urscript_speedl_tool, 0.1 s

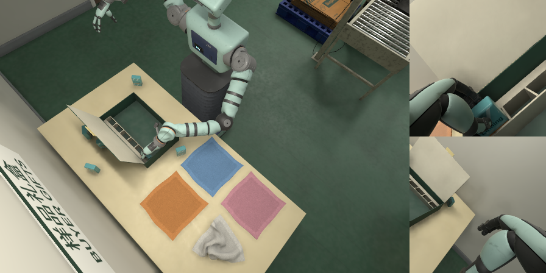R -419 861 966, 0 100 0, -69 0 -72, 81, tips 13 -10 103, 18 89 104, 3 90 105. L -218 1176 413, -26 96 -4, 67 21 71, 19, tips 13 -22 104, 18 -54 105, 4 -55 105. Base. Camera 1257, 7 91 41, 100 -7 0

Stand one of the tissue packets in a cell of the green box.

speedl(in_tool([0.000, 0.000, 0.000, 0.00, 0.00, 0.00]), a=5) # right
rq_move(0) # right
set_thumb([0.000, 0.000, 0.000]) # right
set_index([0.000, 0.000, 0.000]) # right
set_middle([0.000, 0.000, 0.000]) # right
speedl(in_tool([0.000, 0.010, 0.016, 0.03, -0.04, 0.01]), a=5) # left
rq_move(241) # left
set_thumb([0.000, 0.000, 0.000]) # left
set_index([0.000, 0.000, 0.000]) # left
set_middle([0.000, 0.000, 0.000]) # left
set_base([0.000, 0.000, 0.00])
